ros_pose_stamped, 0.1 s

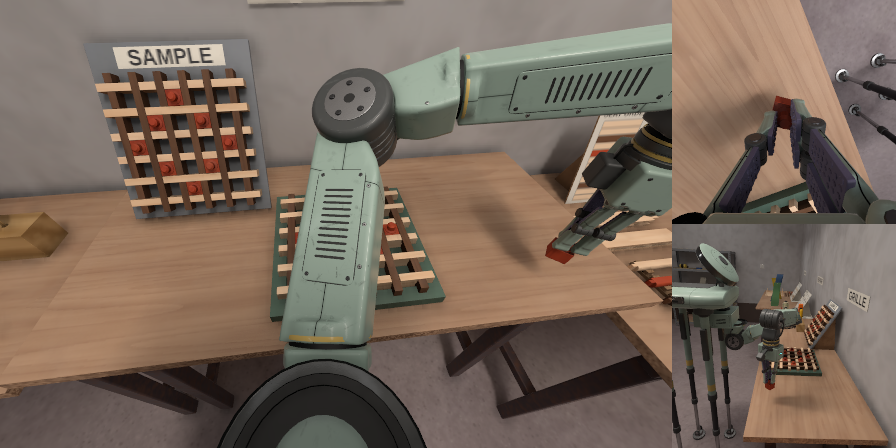R 446 -414 107, 0 0 -100, -88 47 0, 13. Base. Head -7 47. Camera 235 -10 415, 68 -8 -73, -12 -99 0
pose: {position: {x: 0.4462, y: -0.4144, z: 0.1070}, orientation: {x: -0.515, y: 0.857, z: -0.002, w: 0.000}}
gripper: {position: 0.0131}
base: {forward: 0.0000, left: 0.0000, turn_left: 0.000}
head: {pan: -0.123, tilt: 0.819}

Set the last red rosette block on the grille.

pose: {position: {x: 0.4509, y: -0.3565, z: 0.1139}, orientation: {x: -0.576, y: 0.818, z: -0.001, w: -0.001}}
gripper: {position: 0.0068}
base: {forward: 0.0000, left: 0.0001, turn_left: 0.000}
head: {pan: -0.125, tilt: 0.819}
